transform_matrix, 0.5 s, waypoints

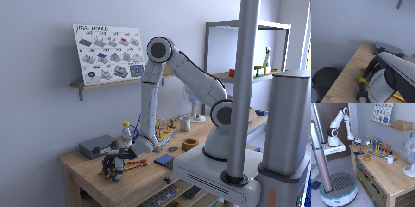R 525 253 0, 16 35 -92, 99 -11 13, 6, tips 25 50 154, 25 92 156, 9 62 105, -14 58 93, -30 55 85. Base. Camera -328 838 641, 65 -71 -25, -74 -68 0
matrix: 0.054 0.986 0.159 0.525 0.930 -0.108 0.351 0.253 0.363 0.129 -0.923 0.000; gripper: 0.006; thumb: 0.025 0.050 0.154; index: 0.025 0.092 0.156; middle: 0.009 0.062 0.105; ring: -0.014 0.058 0.093; little: -0.030 0.055 0.085
base: 0.000 0.000 0.000

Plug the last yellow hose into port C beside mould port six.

matrix: 0.056 0.986 0.154 0.525 0.930 -0.108 0.350 0.252 0.362 0.124 -0.924 0.005; gripper: 0.000; thumb: 0.026 0.059 0.150; index: 0.026 0.081 0.152; middle: 0.009 0.062 0.097; ring: -0.014 0.058 0.086; little: -0.029 0.057 0.078
